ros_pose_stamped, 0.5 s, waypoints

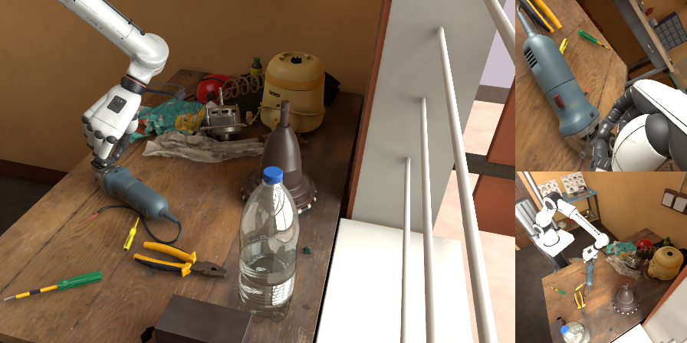R 510 75 826, -25 14 -96, -51 -86 1, 0, tips 25 55 155, 26 77 157, 9 62 94, -14 57 85, -31 57 76. Base. Camera 711 -999 1511, 14 81 -56, 99 -15 3
pose: {position: {x: 0.5099, y: 0.0748, z: 0.8263}, orientation: {x: -0.954, y: 0.261, z: 0.143, w: 0.034}}
gripper: {position: 0.0000}
thumb: {thumb_x: 0.0246, thumb_y: 0.0549, thumb_z: 0.1548}
index: {index_x: 0.0262, index_y: 0.0769, index_z: 0.1571}
middle: {middle_x: 0.0093, middle_y: 0.0615, middle_z: 0.0943}
ring: {ring_x: -0.0136, ring_y: 0.0569, ring_z: 0.0846}
little: {little_x: -0.0306, little_y: 0.0567, little_z: 0.0758}
base: {forward: 0.0000, left: 0.0000, turn_left: 0.000}

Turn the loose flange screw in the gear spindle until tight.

pose: {position: {x: 0.5105, y: 0.0736, z: 0.8262}, orientation: {x: -0.981, y: -0.118, z: 0.150, w: -0.021}}
thumb: {thumb_x: 0.0244, thumb_y: 0.0533, thumb_z: 0.1548}
index: {index_x: 0.0262, index_y: 0.0799, index_z: 0.1571}
middle: {middle_x: 0.0093, middle_y: 0.0597, middle_z: 0.0996}
ring: {ring_x: -0.0136, ring_y: 0.0570, ring_z: 0.0888}
little: {little_x: -0.0296, little_y: 0.0547, little_z: 0.0802}
base: {forward: 0.0001, left: 0.0001, turn_left: 0.000}
